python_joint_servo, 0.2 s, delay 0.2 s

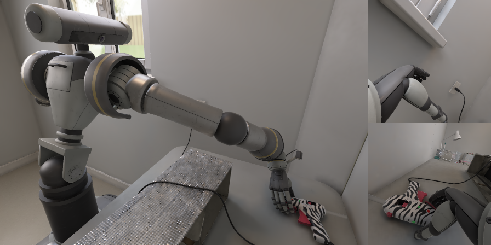R joints 51 73 -54 58 -125 97 2, 369 -720 18, -9 -51 -86, -99 10 5, 70, tips 13 -2 104, 18 81 105, 3 81 105, -10 81 102, -24 81 89. L joints 51 64 -54 113 27 15 105, 593 118 198, 4 -99 -14, -97 0 -24, 81, tips 13 10 103, 18 -89 104, 3 -89 105, -11 -90 102, -24 -88 86. Torso joints 170. Camera -242 -615 516, 82 43 -38, 47 -88 1
right.servo_j([0.897, 1.279, -0.935, 1.017, -2.174, 1.700, 0.031])
right.gripper.move(0.070)
right.move_thumb(0.013, -0.002, 0.104)
right.move_index(0.018, 0.081, 0.105)
right.move_middle(0.003, 0.081, 0.105)
right.move_ring(-0.010, 0.081, 0.102)
right.move_little(-0.024, 0.081, 0.089)
left.servo_j([0.896, 1.115, -0.946, 1.980, 0.474, 0.260, 1.836])
left.gripper.move(0.081)
left.move_thumb(0.013, 0.010, 0.103)
left.move_index(0.018, -0.089, 0.104)
left.move_middle(0.003, -0.089, 0.105)
left.move_ring(-0.011, -0.090, 0.102)
left.move_little(-0.024, -0.088, 0.086)
torso.move(0.170)

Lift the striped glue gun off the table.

right.servo_j([0.900, 1.267, -0.937, 0.996, -2.181, 1.689, 0.023])
right.move_index(0.018, 0.080, 0.106)
right.move_middle(0.003, 0.082, 0.105)
right.move_little(-0.023, 0.081, 0.089)
left.servo_j([0.896, 1.113, -0.947, 1.980, 0.474, 0.258, 1.836])
